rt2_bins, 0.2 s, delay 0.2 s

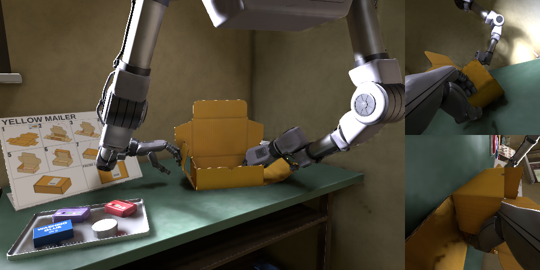R 352 -136 790, 73 -14 -66, 14 99 -6, 0, tips 11 38 124, 21 50 125, 5 50 124, -11 50 121, -28 48 109. L 358 172 845, -8 -59 -81, 11 80 -59, 32, tips 15 -23 125, 23 -71 126, 5 -71 125, -13 -71 122, -33 -72 109. Base. Camera -532 334 1109, 94 -29 -17, -30 -95 -3

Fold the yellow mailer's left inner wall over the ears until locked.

0 128 128 128 128 128 128 255 128 128 128 128 128 128 128 128 128 128 128 128 128 128 128 125 109 132 140 128 128 123 128 130 128 129 124 128 128 124 128 127 126 128 128 125 128 128 128 128
